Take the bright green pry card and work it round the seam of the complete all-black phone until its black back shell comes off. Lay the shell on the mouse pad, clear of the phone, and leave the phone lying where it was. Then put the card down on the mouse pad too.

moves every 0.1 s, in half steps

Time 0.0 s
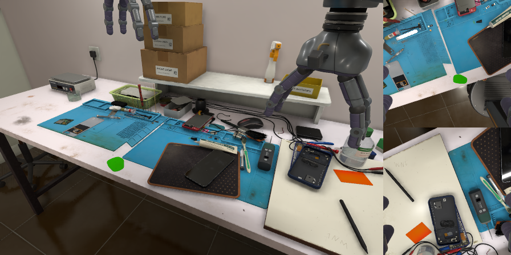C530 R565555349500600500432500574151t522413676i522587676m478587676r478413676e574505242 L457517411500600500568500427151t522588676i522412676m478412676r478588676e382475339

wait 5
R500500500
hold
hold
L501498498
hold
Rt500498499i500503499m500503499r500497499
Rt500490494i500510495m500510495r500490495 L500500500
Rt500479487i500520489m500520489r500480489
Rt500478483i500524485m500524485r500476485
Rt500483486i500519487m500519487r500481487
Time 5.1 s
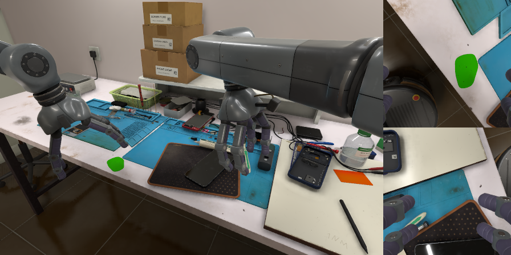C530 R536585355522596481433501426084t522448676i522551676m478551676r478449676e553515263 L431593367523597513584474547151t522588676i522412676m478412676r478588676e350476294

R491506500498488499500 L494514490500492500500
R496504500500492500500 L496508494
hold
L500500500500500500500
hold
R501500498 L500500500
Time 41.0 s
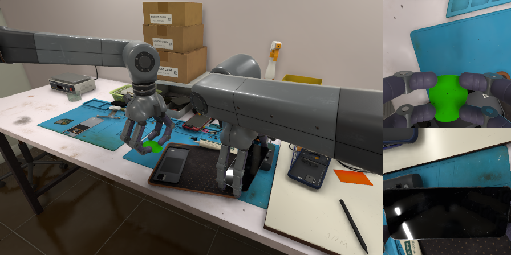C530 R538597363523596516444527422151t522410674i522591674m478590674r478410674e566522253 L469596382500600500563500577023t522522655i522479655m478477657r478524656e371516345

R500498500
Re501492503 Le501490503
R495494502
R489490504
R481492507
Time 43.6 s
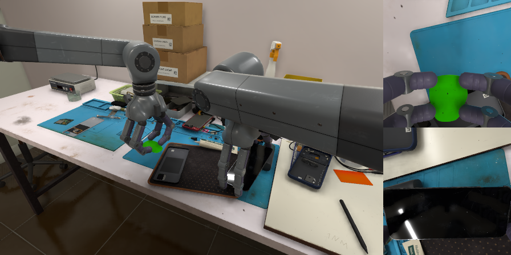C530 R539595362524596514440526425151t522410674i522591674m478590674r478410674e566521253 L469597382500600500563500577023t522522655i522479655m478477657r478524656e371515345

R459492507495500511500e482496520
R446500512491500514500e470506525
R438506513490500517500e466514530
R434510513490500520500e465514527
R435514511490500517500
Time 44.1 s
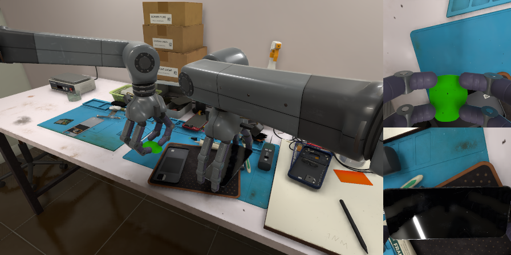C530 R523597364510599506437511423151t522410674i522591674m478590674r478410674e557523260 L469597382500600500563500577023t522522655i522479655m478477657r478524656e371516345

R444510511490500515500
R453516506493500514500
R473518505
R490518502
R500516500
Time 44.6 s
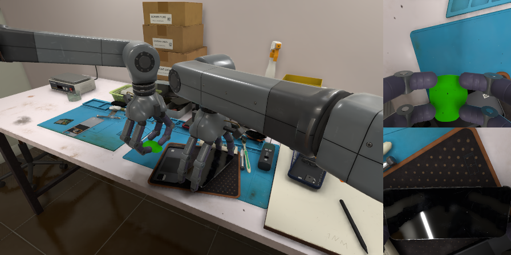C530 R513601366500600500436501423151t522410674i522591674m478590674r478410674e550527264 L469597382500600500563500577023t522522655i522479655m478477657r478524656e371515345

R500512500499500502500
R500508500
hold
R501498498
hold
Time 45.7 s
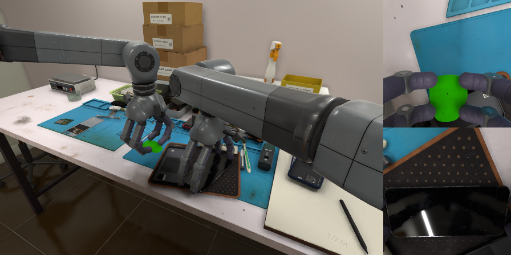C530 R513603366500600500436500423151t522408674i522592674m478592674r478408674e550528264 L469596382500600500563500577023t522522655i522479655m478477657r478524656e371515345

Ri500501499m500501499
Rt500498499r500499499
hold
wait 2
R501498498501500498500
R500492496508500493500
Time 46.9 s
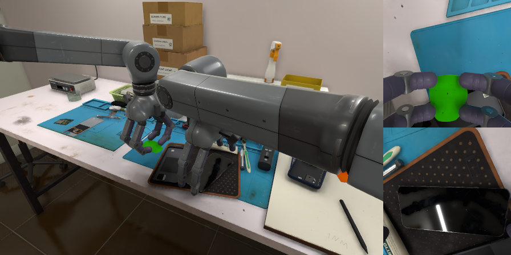C530 R514599366511598514438518424151t522406672i522593673m478593673r478407673e556525261 L469596382500600500563500577023t522522655i522479655m478477657r478524656e371515345

R507500519
R507500519500498500500
R508500520500498500500i500498501
R507500517500498500500i500497501m500498500
R503492508m500499500
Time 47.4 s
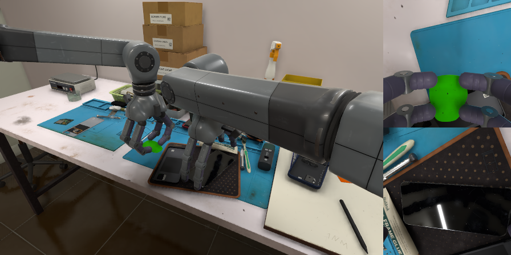C530 R515600370511598514439518423151t522406672i522596672m478594672r478406672e553525263 L469596382500600500563500577023t522522655i522479655m478477657r478524656e371515345

R499484497i500496501
R502474483499496502500
R506470470496490503500i500501500
R520482454492482503500i500502500
R530500443488476506500
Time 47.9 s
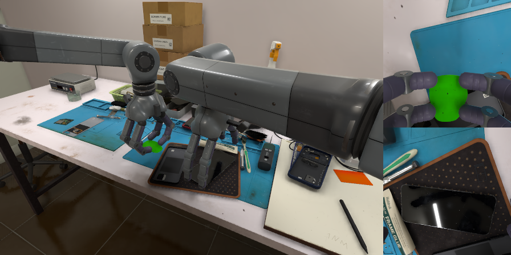C530 R517594364509599512445515418151t522406672i522594673m478593672r478406672e559523259 L469596382500600500563500577023t522522655i522479655m478477657r478524656e371515345

R536508440488474507500e545502462
R536510440488474507500e544496459 Le502500501
R532508447488478507500e534502467
R526508455488482506500e527504471
R517504468492486503500e516500481
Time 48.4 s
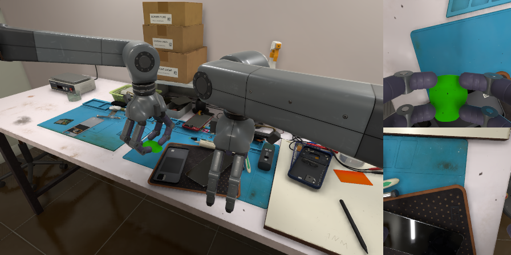C530 R526596349501600503465503406151t522406672i522594673m478593672r478406673e570523249 L469596382500600500563500577023t522522655i522479655m478477657r478524656e371515345

R510502480495492502500
R506500492497496501500
hold
hold
hold
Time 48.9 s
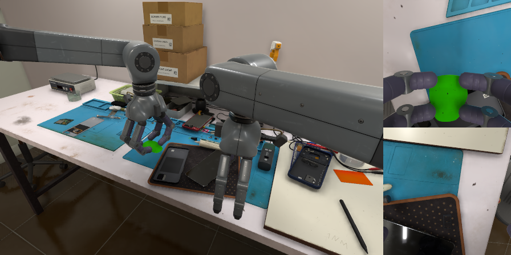C530 R527597346500600500469500405151t522406672i522594673m478593672r478406673e571523247 L469597382500600500563500577023t522522655i522479655m478477657r478524656e371514345

hold
Rt500501501i500499501m500499501r500501501
Rt500503502i500497502m500497502r500503502
Rt500505503i500495503m500495503r500505503
Rt500505503i500495503m500495503r500505503
hold
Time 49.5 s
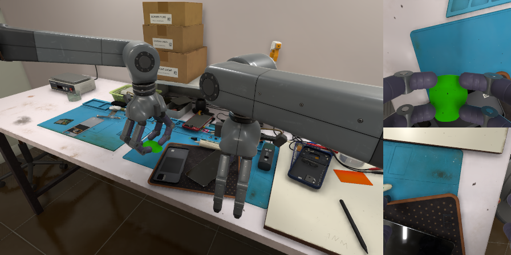C530 R527597346500600500469500405151t522411676i522589676m478589675r478411676e571523247 L469596382500600500563500577023t522522655i522479655m478477657r478524656e371514345

hold
Ri500499500r500501500
hold
Rt500504500i500495500m500496500r500504500
Rt500512500i500488500m500488500r500512500 L504500497
Rm500489500 L508500497
Rt500509499i500490499m500489499r500511499 L513502495502502501500
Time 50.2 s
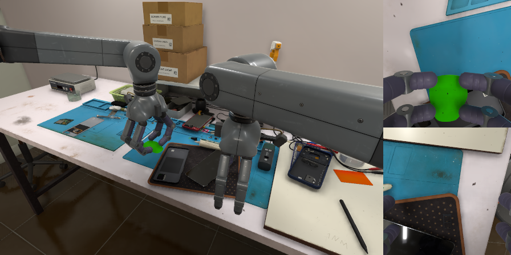C530 R527597346500600500469500405135t522423677i522577677m478577676r478423676e571523247 L470596382500600500563500577023t522522655i522479655m478477657r478524656e371516345

Rt500506499i500490499m500489499r500511499 L518504495
R501502498t500505500i500490500m500489500r500511500 L524504492501500503500
R503502499t500506500i500489500m500488500r500512500 L529502492503500504500
Rt500507500i500488500m500487500r500513500 L531504491503502504500
R503502499t500508500i500489500m500488500r500512500 L535504488503502504500
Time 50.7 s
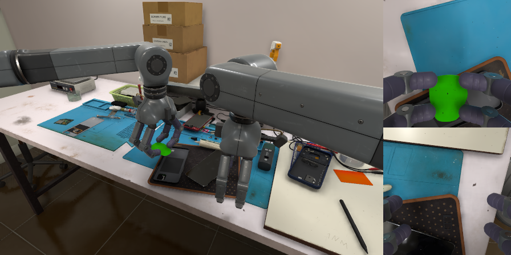C530 R528597346500600500469500405109t522433676i522561676m478560676r478440676e571523247 L476598380498600502564500576023t522522655i522479655m478477657r478524656e377534347

R501502498500502500500t500508500i500488500m500488500r500512500 L535504488505502504500
R501502498t500509500i500488500m500488497r500512497 L534504490
R503502499t500509500i500488495m500488492r500512492 L534504490504500502500
Rt500510500i500488488m500487485r500513485 L533504487503500504500
R502502501t500509500i500487481m500488484r500512484 L533504487503502504500
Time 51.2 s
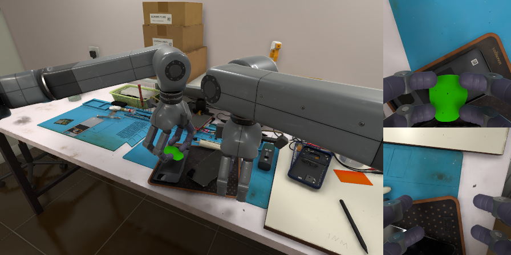C530 R528598346500600500468500405075t522447676i522541671m478539667r478461667e571524247 L486599377494600504565500576023t522522655i522479655m478477657r478524656e387547350

Rt500511493i500489485m500489488r500511488 L534504490504502502500
R501504498t500512488i500490492m500490495r500510495 L534504490504502502500
Rt500512483i500490497m500491498r500509498 L532504489503502504500
R503502499t500512486i500494499m500495499r500505499 L528506489503500504500
R503502499t500509492i500495500m500495500r500505500 L524508492504500502500
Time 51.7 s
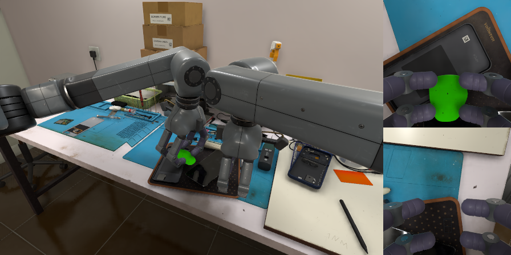C530 R528598346500600500468500405039t522467659i522525656m478524656r478476656e571524247 L495600374492599507566500575023t522522655i522479655m478477657r478524656e397553351

Rt500507497i500496500 L515510496
R501502498t500505499i500496500 L506512496
Rt500505500 L503510499500500500500
R502502501i500499500 L500508500
Rt500503499i500498498m500496498r500504498 L500508500
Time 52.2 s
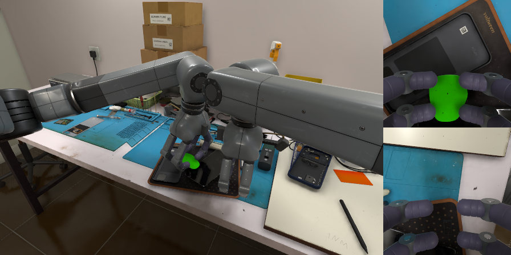C530 R529599346500600500468500405026t522476656i522521656m478521656r478479656e572524246 L497603373491599508566500575023t522522655i522479655m478477657r478524656e400555351

Rt500503500i500500501m500499500r500501500 L500508500
Rt500501499i500498499m500498499r500502499 L500506500
R501500498t500503499i500496499m500496499r500503499 L498504499
Rt500501501i500501501m500501501r500499501
Rt500501501i500502501r500498501
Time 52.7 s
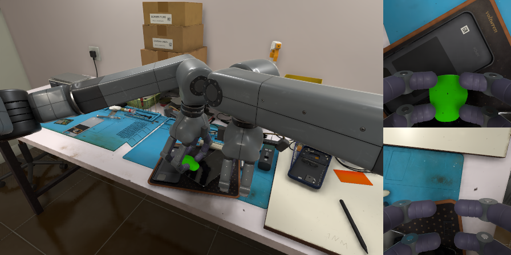C530 R529599346500600500468500405020t522479655i522518655m478517655r478482655e572525246 L497605373491599508566500575023t522522655i522479655m478477656r478524656e399555351

Rm500503501
hold
R500500500
R500506500
R500514500
R500524500
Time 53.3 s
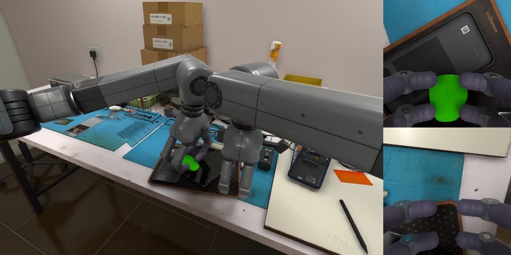C530 R529601346500600500468500405022t522479656i522521656m478520656r478480656e572525246 L497605373491599508566500575023t522522655i522479655m478477656r478524656e399555351

R502532501
R499528502
R498520499
R500514500
R500510500
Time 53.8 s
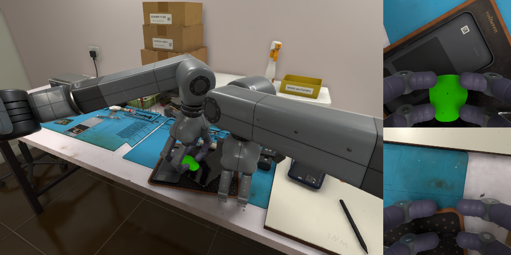C530 R529608346500600500468500405022t522479656i522521656m478520656r478480656e571529247 L497605373491599508566500575023t522522655i522479655m478477656r478524656e399555351

hold
hold
Rt500505500i500496500m500496500r500504500
R498502499t500506500i500495500m500495500r500505500
Ri500495500r500505500
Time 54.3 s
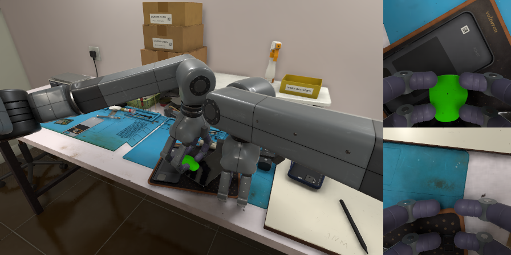C530 R529608346500600500468500405014t522484656i522517656m478517655r478483656e571529247 L497605373491599508566500575023t522522655i522479655m478477656r478524656e399555351

Rt500503500i500495500m500495500r500505500
Rt500503500i500495500m500496500r500505500
Rt500503500i500495500m500496500r500505500
Rt500503500i500495500m500501500r500499500
Rt500504500i500495500r500499500
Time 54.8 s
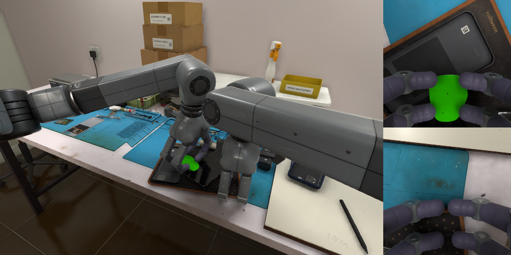C530 R529608346500600500468500405002t522489656i522510656m478515656r478486656e571529247 L497605373491599508566500575023t522522655i522479655m478477656r478524656e399555351

Rt500504500i500495500
Rt500504500
Rt500499500i500499499m500499500r500501500
Rt500501499i500496498m500497499r500504499
Rt500501498
Rt500503498i500496497m500495498r500505498
R501500498t500502499i500497498m500496499r500503499
R501498498
R500494500500502500500
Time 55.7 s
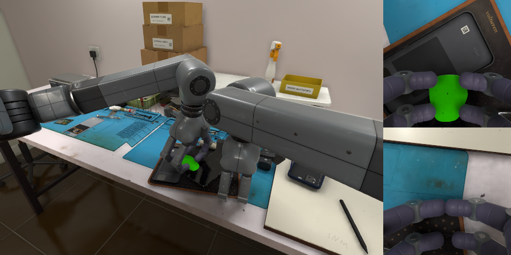C530 R529608346500600500468500405000t522491656i522507656m478515656r478486656e571529246 L497605373491599508566500575023t522522655i522479655m478477656r478524656e399555351

R496494500500508500500
R494494499500514500500
R492496498500522500500t500501499i500498499
R490498497500528500500e498496504
R488500497500530500500e497496505
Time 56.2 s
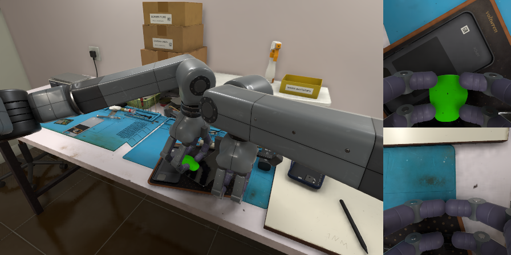C530 R527607346500600500453500412000t522491656i522507656m478514656r478486656e571528247 L497605373491599508566500575023t522522655i522479655m478477656r478524656e399555351

R488498497500530500500e499500502
R491498496500528500500e499500502
R493500497500522500500t500501499
R495500497500512500500
hold
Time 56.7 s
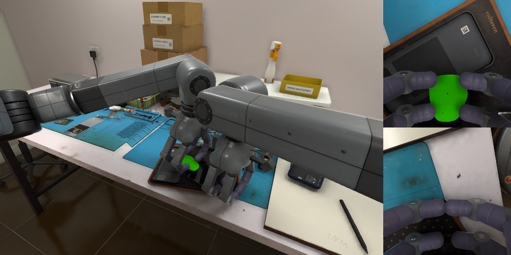C530 R524607345500600500434500425000t522490656i522507656m478514656r478486656e571528247 L497605373491599508566500575023t522522655i522479655m478477656r478524656e399556351

hold
R502500501
hold
R497500501500502500500
R494500504
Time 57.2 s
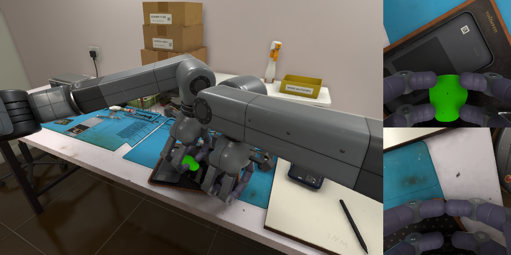C530 R524607345500600500433500425000t522490655i522507656m478514656r478486656e570528247 L497605373491599508566500575023t522522655i522479655m478477656r478524656e399556351

R494500504501502503500
R496500503
R499500502
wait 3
R498500499
hold
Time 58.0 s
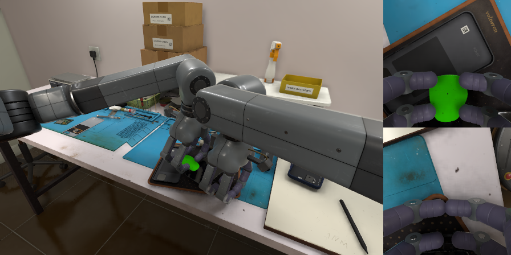C530 R523607346499600501433500426000t522490655i522507656m478514656r478486656e570529248 L497605373491599508566500575023t522522655i522479655m478477656r478524656e399556351

R498500499
R497500501
R496500503
R496500505
hold
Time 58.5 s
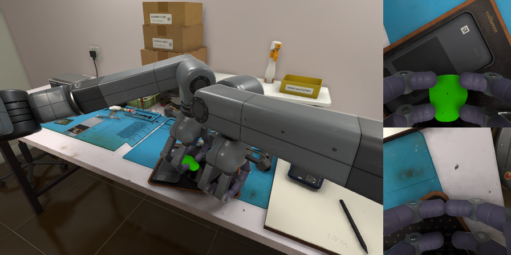C530 R522607346499600501433500426000t522490655i522507656m478514656r478486656e569529248 L497605373491599508566500575023t522522655i522479655m478477656r478524656e399556351

hold
Ri500499499m500499499r500502499
hold
R500498500502500501500
R502496496510500511500t500498500i500502499m500502500r500498500
R505494494520500523500t500493500i500508500m500505501r500494501
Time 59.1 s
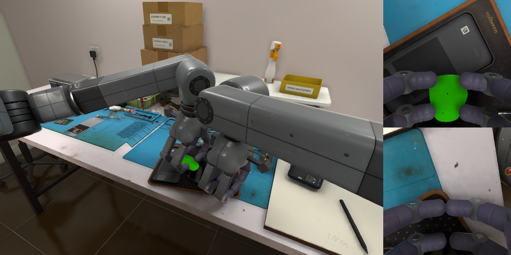C530 R522606346493600506433500426000t522489655i522508655m478512654r478488655e571530246 L497605373491599508566500575023t522522655i522479655m478477656r478524656e399556351

R508494493525500527500t500490501i500512500m500507501r500492501 L503500499
R508494493526500528500m500506501
R507494495525500530500i500506501
R507494495523500527500t500499500
R504498495515500516500e516514461
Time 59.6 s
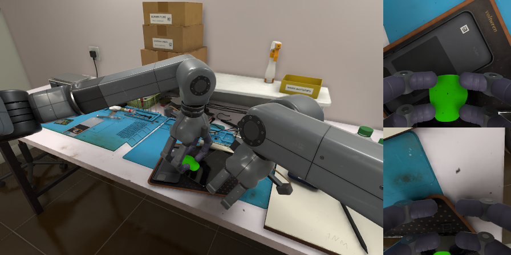C530 R523604346469591528433500426020t522480656i522519656m478519656r478481656e582539227 L497605373491599508566500575023t522522655i522479655m478477656r478524656e399556351

Rt500501500
hold
hold
R497500501494500495500
R496502503490498489500
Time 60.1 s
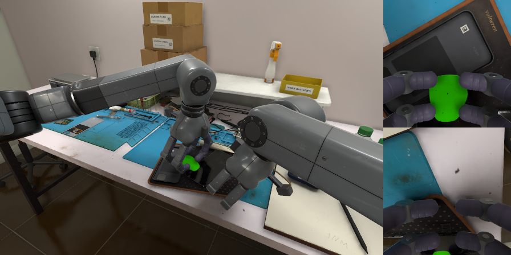C530 R523605346470592526433500425019t522481656i522519656m478519656r478481656e582538227 L497604373491599508566500575023t522522655i522479655m478477656r478524656e399556351

R495502506485498481500
R494504508480498477500
R493504510479498474500
R492504507477498473500
R492506507479498474500
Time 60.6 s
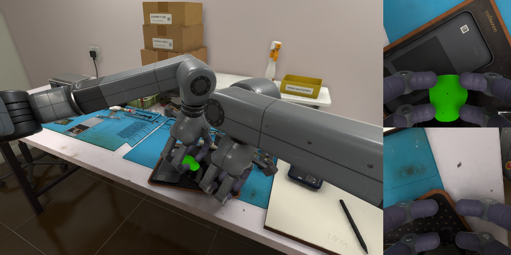C530 R522606347491599507435500424019t522481656i522519656m478519656r478481656e574532242 L497605373491599508566500575023t522522655i522479655m478477656r478524656e399556351

R494508508482498478500
R496510503489500486500
R498510499
hold
hold
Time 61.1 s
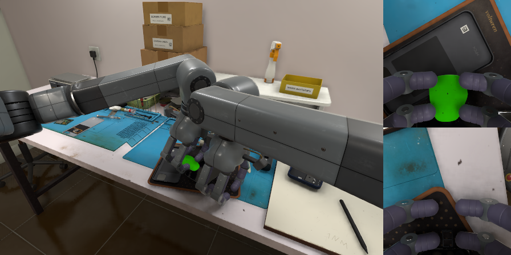C530 R521608348500600500435500424019t522481656i522519656m478519656r478481656e568530250 L497605373491599508566500575023t522522655i522479655m478477656r478524656e399556351

hold
R503502499t500504500i500496500m500496500r500504500
Ri500495500m500495500r500505500
Rt500504500i500495500
R501502498t500503500i500495500m500495500r500505500
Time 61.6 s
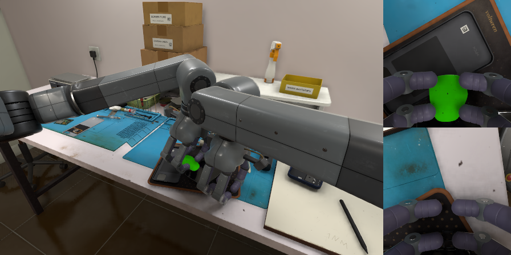C530 R522608347500600500435500424010t522486656i522514656m478515656r478486656e568530250 L497605373491599508566500575023t522522655i522479655m478477656r478524656e399556351

Rt500503500i500495500m500495500r500505500
Rt500503500i500495500m500499500r500501500
Rt500503500i500495500m500501500r500500499
Rt500504500i500495500r500500499
Rt500504500
